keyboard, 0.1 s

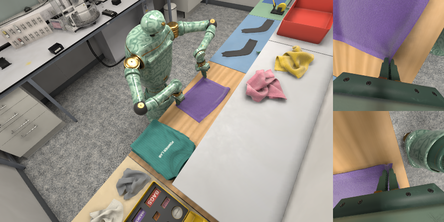R -39 1039 771, 0 100 0, -72 0 70, 5. L 199 1018 1017, 25 95 -18, -76 31 57, 3. Base. Camera 1054, -10 82 56, 99 12 0

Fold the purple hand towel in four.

R> x3 L> x3
